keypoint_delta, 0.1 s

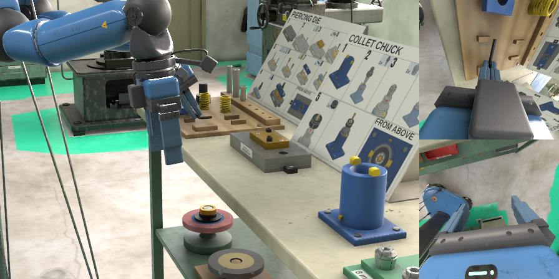R -72 349 1098, 11 99 -6, 30 -9 -95, 94. L -38 448 1726, 48 86 17, 84 -51 20, 5. Base. Camera 489, 0 29 96, 100 0 0

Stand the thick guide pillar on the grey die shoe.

R500500500 L511484472509495493517490509 B500500500
